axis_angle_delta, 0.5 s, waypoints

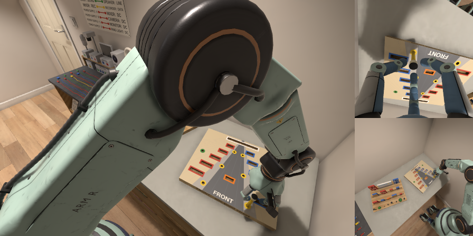R 428 -275 120, 0 1 -100, 12 99 1, 34, tips 0 -25 146, 22 12 146, -22 12 146. Base. Camera 99 -220 683, 57 47 -67, 62 -79 -3

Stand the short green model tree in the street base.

position: 1.4 9.9 6.3; rotation: 0.67 -0.63 0.40 1.2; gripper: 3.4; thumb: 0.0 0.0 0.0; index: 0.0 0.0 0.0; middle: 0.0 0.0 0.0
